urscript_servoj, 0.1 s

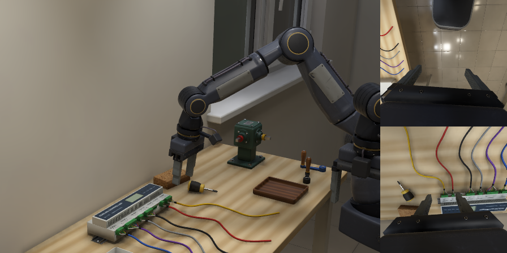R joints 57 23 14 81 -28 59 50, 361 -606 919, 1 -12 -99, 99 12 0, 60. L joints -45 41 -7 75 -11 78 43, 441 -68 1030, 0 0 -100, 0 100 0, 110. Torso joints 476. Camera 1535 300 1555, -76 -57 -31, -61 79 2
servoj([0.9882, 0.4001, 0.2473, 1.4218, -0.4933, 1.0279, 0.8706]) # right
rq_move(115) # right
servoj([-0.7847, 0.7158, -0.1153, 1.3023, -0.1968, 1.3580, 0.7541]) # left
rq_move(0) # left
set_torso([0.476])

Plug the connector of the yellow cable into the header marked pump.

servoj([0.9689, 0.3446, 0.2524, 1.4231, -0.4747, 1.0887, 0.8700]) # right
rq_move(110) # right
servoj([-0.7855, 0.7133, -0.1152, 1.3051, -0.1970, 1.3577, 0.7545]) # left
